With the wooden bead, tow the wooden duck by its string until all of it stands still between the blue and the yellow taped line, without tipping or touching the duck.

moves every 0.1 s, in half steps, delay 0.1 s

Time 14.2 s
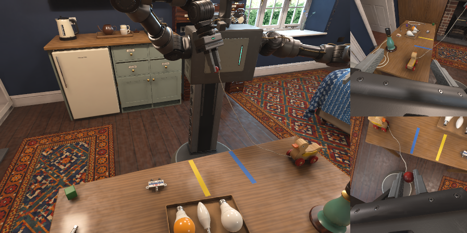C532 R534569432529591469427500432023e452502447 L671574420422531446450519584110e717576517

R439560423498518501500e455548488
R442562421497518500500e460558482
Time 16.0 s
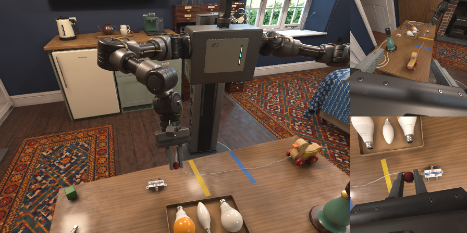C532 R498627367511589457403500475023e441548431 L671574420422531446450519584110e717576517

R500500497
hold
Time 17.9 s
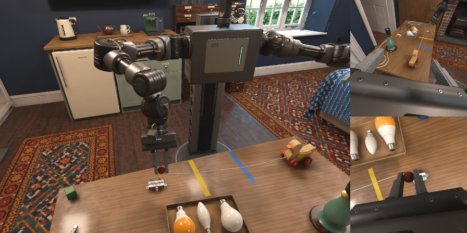C532 R482626363506589454401500487023e435549436 L671574420421531446450519584110e717576517

R434498483498516501500
R435498485498516501500
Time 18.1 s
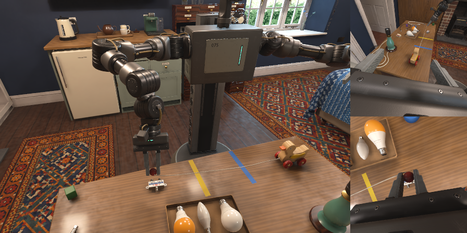C532 R476626361503588453400500493023e433550437 L671574420421531446450519584110e717576517

R434498486498516501500
R434498486497516500500e486498512
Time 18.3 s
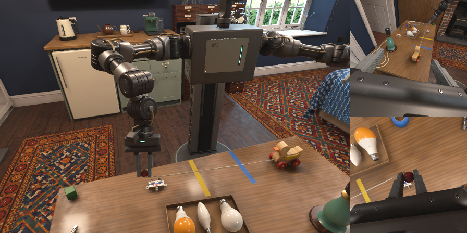C532 R469626359500588453400500499023e431550439 L671574420421531446450519584110e717576517

R432498484497516500500
R434496483498516501500
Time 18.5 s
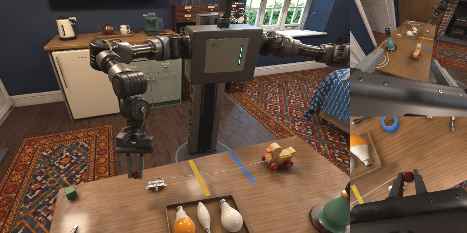C532 R462626358498588452400500505023e430550440 L671574420422531446450519584110e717576517

R435498485498516501500
R435498485498516501500
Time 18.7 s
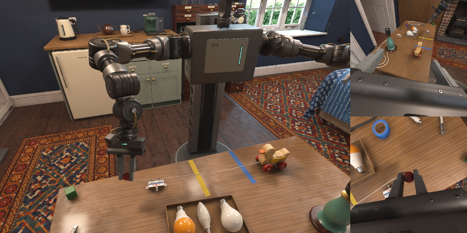C532 R455626356495588452401500511023e429551441 L671574420422531446450519584110e717576517

R435498485498514501500
R434496486498514501500
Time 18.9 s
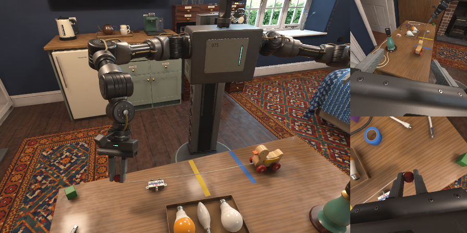C532 R448625354492587452401500516023e428551441 L671574420422531446450519584110e717576517

R434498486497516500500
R434498486496516501500
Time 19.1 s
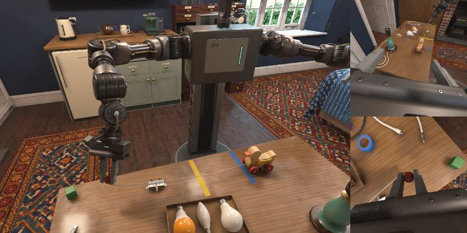C532 R441625352489587452402500521023e428552442 L671574420422531446450519584110e717576517

R435498485497516502500
R440496484498514501500
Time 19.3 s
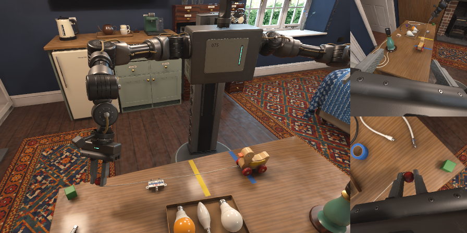C532 R434625351486587452404500527023e427552442 L671574420422531446450519584110e717576517

R446498486498512501500
R448498488498512501500
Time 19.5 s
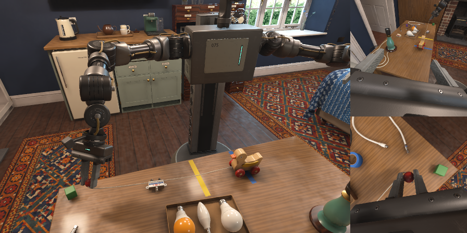C532 R428625349484586452405500532023e428553441 L671574420422531446450519584110e717576517

R451498490498512501500
R457498491498510501500
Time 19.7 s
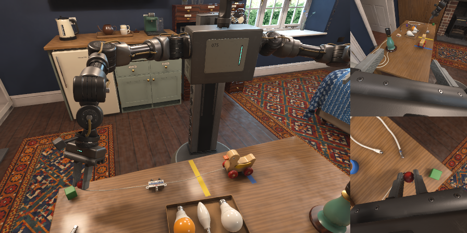C532 R422625348482586453407500536023e429553440 L671574420422531446450519584110e717576517

R463498492498510501500
R465498493500508500500
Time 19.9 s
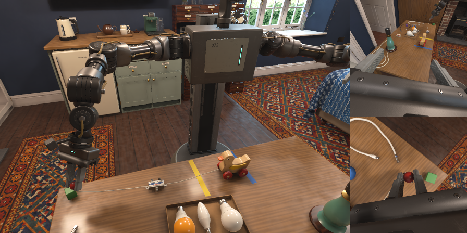C532 R418624347480586453408500539023e430553440 L671574420422531446450519584110e717576517

R471498494500508500500
R477498495498506501500
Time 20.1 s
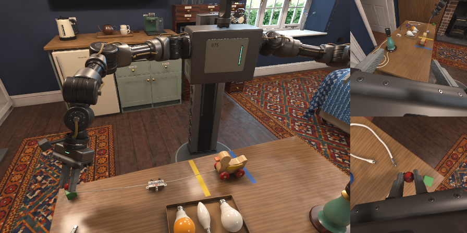C532 R415624346479586454409500542023e431554439 L671574420422531446450519584110e717576517

R482498495498504501500
R485498496500504500500
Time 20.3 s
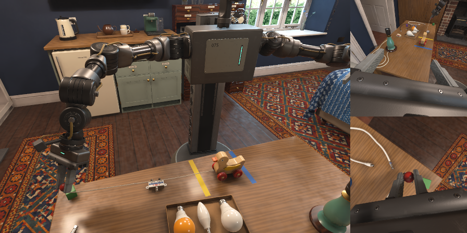C532 R412624346477586453410500544023e431554438 L671574420422531446450519584110e717576517

R490500497
R493500497
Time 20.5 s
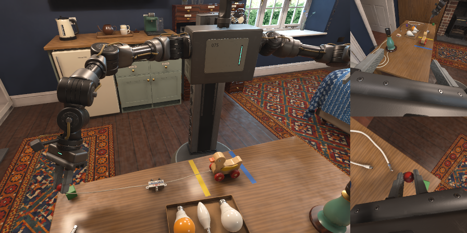C532 R411624345477586454411500545023e432554437 L671574420422531446450519584110e717576517

R497500500
hold
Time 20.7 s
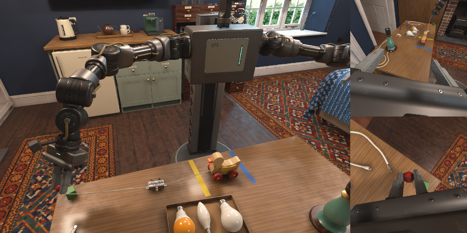C532 R410624345477586454411500545023e432554437 L671574420422531446450519584110e717576517

hold
hold
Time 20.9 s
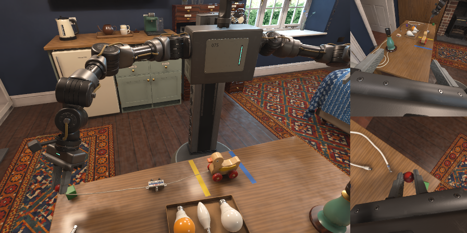C532 R410624345477586454411500545023e432554437 L671574420422531446450519584110e717576517

hold
hold
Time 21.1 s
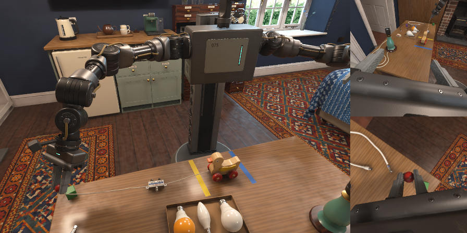C532 R410624345477586454411500545023e432554437 L671574420422531446450519584110e717576517

hold
hold
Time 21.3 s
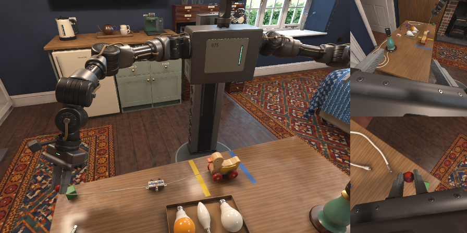C532 R410624345477586454411500545023e432554437 L671574420421531446450519584110e717576517

R507502503
R518506505e496492505
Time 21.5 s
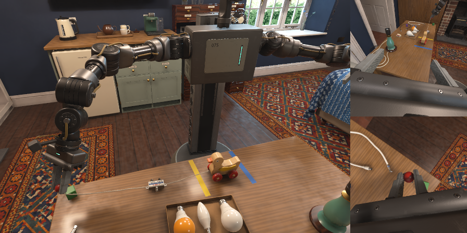C532 R411624345477586454411500545023e432554437 L671574420421531446450519584110e717576517

R535516505
R549528507
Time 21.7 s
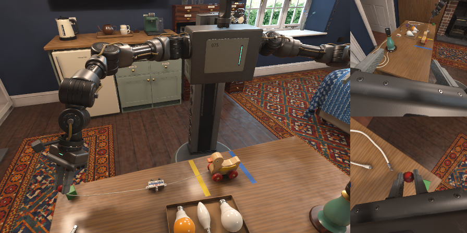C532 R414626346477586454411500545023e432553438 L671574420422531446450519584110e717576517

R553544509502500499500
R547556508500500497500
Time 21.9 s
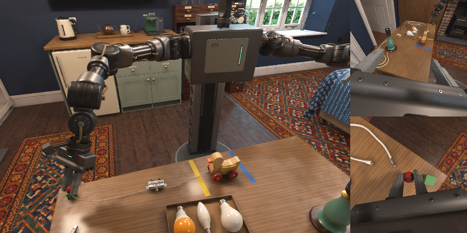C532 R420630347477586454411500545023e431555438 L671574420421531446450519584110e717576517

R536562506
R522560504
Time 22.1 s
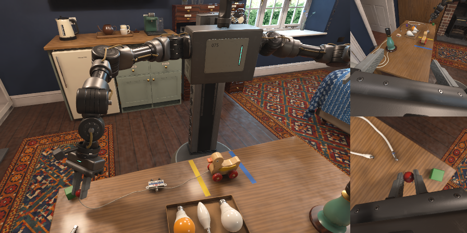C532 R424637347477586454411500545023e432558437 L671574420421531446450519584110e717576517

R514548502502500499500
R506538501
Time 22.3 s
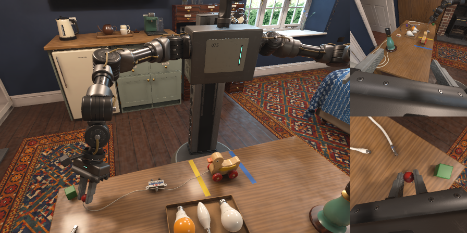C532 R425642348478586455411500545023e433561436 L671574420422531446450519584110e717576517

R503526500
R501516502
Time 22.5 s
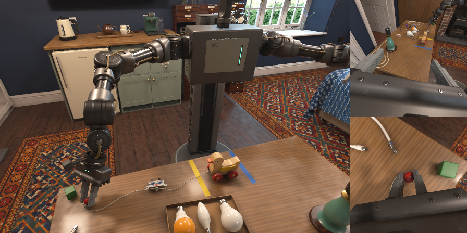C532 R426645348478586455411500545023e433563436 L671574420422531446450519584110e717576517

hold
hold
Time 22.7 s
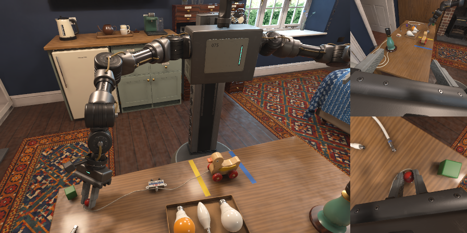C532 R426646348478586455411500545023e433563436 L671574420422531446450519584110e717576517

hold
R500500500
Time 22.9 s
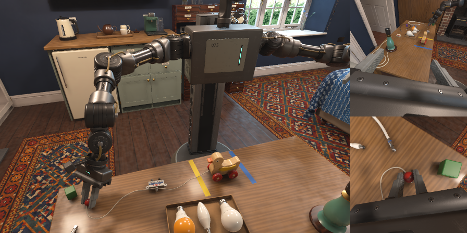C532 R426646348478586455411500545023e433563436 L671574420422531446450519584110e717576517

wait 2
R500500500500500500527
hold
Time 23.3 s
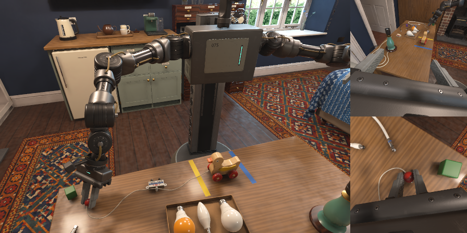C532 R426646348478586455411500545023e433563436 L671574420422531446450519584110e717576517

hold
hold
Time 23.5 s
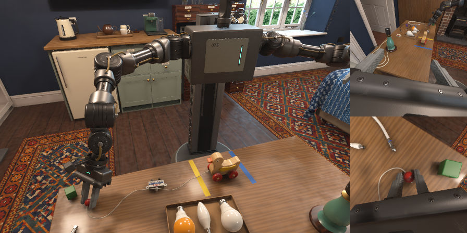C532 R426646348478586455411500545041e433563436 L671574420421531446450519584110e717576517

hold
hold
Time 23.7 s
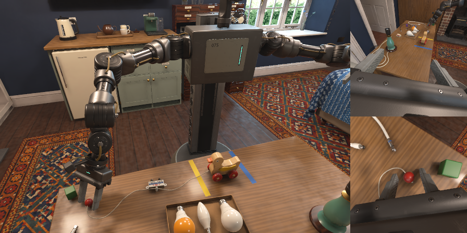C532 R426646348478586455411500545050e433563436 L671574420422531446450519584110e717576517

hold
R501492502
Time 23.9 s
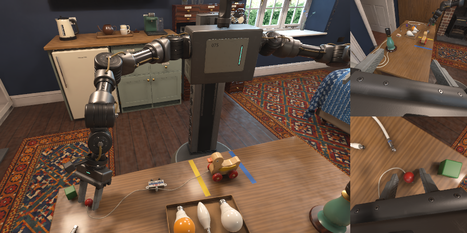C532 R426646348478586455411500545050e433563436 L671574420422531446450519584110e717576517

R503484508
R507468517
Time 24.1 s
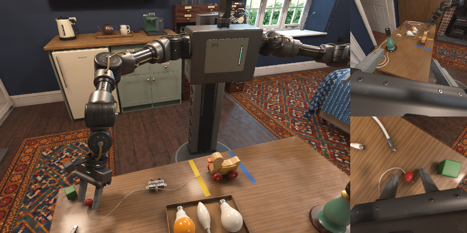C532 R426645348478586455411500545050e433562437 L671574420421531446450519584110e717576517

R513454525
R516438530
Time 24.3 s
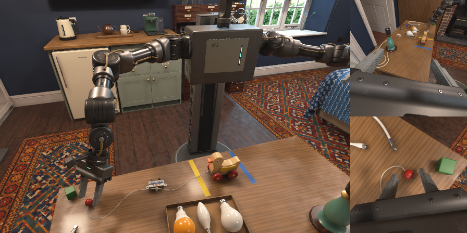C532 R427642350478586455411500545050e431561438 L671574420421531446450519584110e717576517

R518430536
R518430536501500502500
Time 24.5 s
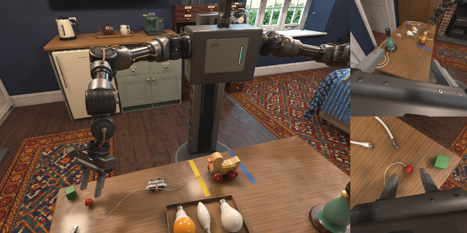C532 R429633354478586455411501545050e427556442 L671574420421531446450519584110e717576517

R516438533
R512456524
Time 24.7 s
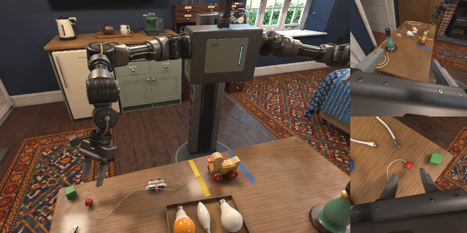C532 R431627357477586455411500545050e426554444 L671574420421531446450519584110e717576517

R506474515
R505488507
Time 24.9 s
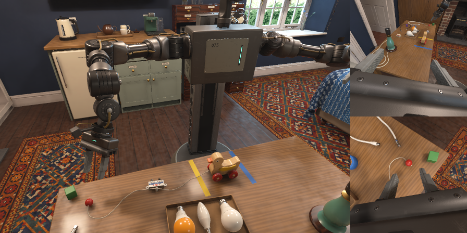C532 R432623360477586455411500545050e424552446 L671574420421531446450519584110e717576517

hold
R500498500
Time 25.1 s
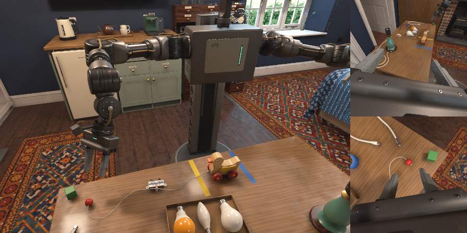C532 R432622360477586455411500545050e424551446 L671574420421531446450519584110e717576517

hold
hold
hold
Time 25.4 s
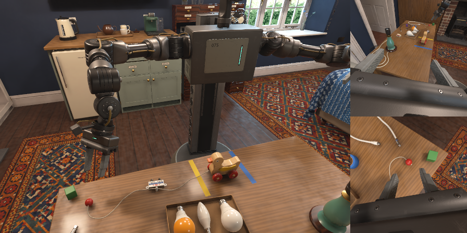C532 R432622360477586455411500545050e424551446 L671574420421531446450519584110e717576517

hold
hold
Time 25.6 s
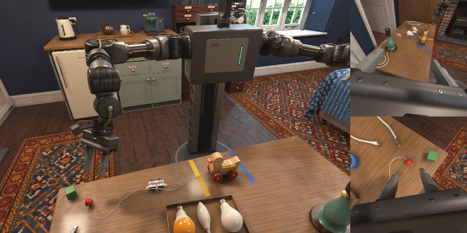C532 R432622360477586455411500545050e424551446 L671574420421531446450519584110e717576517

hold
hold
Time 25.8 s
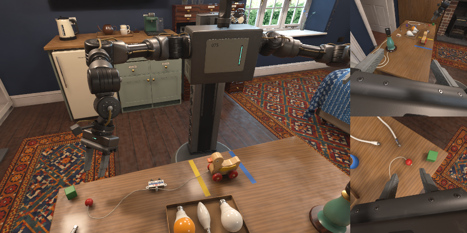C532 R432622360477586455411500545050e424551446 L671574420422531446450519584110e717576517

hold
hold
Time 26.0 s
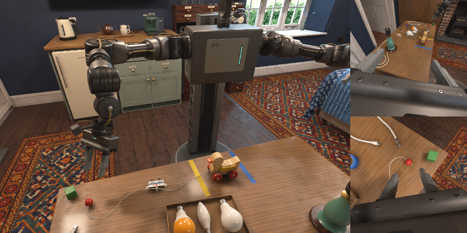C532 R432622360477586455411500545050e424551446 L671574420422531446450519584110e717576517

done
